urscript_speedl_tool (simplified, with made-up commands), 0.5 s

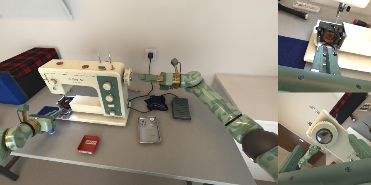R 15 290 460, -99 0 14, 11 60 79, 106. L -412 470 424, 13 38 92, 99 1 -14, 9. Base. Head -4 39. Camera 537, 0 63 78, 100 0 0

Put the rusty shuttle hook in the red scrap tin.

right: speedl(in_tool([0.000, 0.000, 0.000, 0.00, 0.00, 0.00]), a=5)
right: rq_move(10)
left: speedl(in_tool([0.002, 0.015, 0.007, 0.00, 0.02, 0.00]), a=5)
left: rq_move(233)
set_base([0.000, 0.000, 0.000])
set_head([0.00, 0.00])
